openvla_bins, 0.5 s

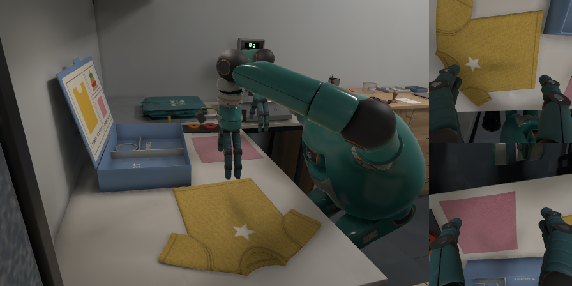R 165 -84 1064, -4 91 40, 17 40 -90, 126, tips 0 -75 146, 12 74 147, -12 74 147. L 31 41 709, -4 91 40, -18 -40 90, 126, tips 0 75 145, 12 -74 147, -12 -74 147. Base. Camera 1243, 4 -91 -40

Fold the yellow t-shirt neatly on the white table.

128 128 128 128 128 128 255 128 128 128 128 128 128 128 128 128 128 128 128 128 128 128 255 128 128 128 128 128 128 128 128 128 122 187 140
